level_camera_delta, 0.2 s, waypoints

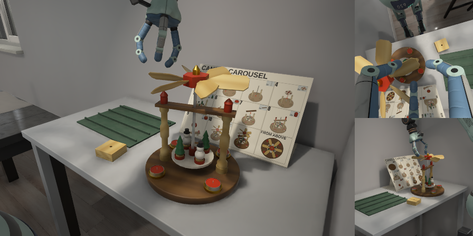R -52 90 583, -15 93 -34, -18 31 93, 57, tips 0 -37 146, 31 18 146, -32 18 146. Base. Camera 399, 0 40 92, 100 -1 0

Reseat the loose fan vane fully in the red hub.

R500476497521500490499t500500500i500500500m499500500 B501500500
